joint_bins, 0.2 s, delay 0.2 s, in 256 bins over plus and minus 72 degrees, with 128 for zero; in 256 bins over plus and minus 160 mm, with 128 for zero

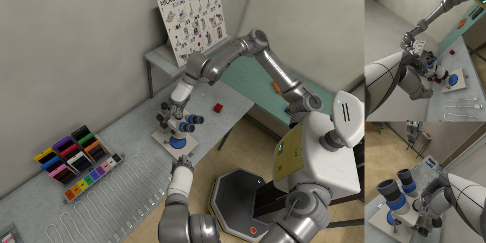R joints 104 51 -77 100 110 -54 0, 643 3 314, 4 0 -100, 32 95 1, 26, tips 15 29 134, 26 72 135, 7 71 135, -11 44 64. L joints 37 61 13 117 117 -81 -40, 547 278 339, 37 -40 -84, 6 91 -41, 48, tips 13 -19 134, 25 -83 135, 7 -83 135, -11 -44 71. Torso joints 680. Base. Camera 501 491 995, 13 -54 -83, -94 -34 7

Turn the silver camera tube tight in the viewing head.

134 124 121 134 107 112 182 29 128 128 128 128 128 128 128 128 128 128 129 127 128 128 128 128 128 128 128 117 128 128 128 128 128 128 128 128 128 128 128 128 128 128 128 128
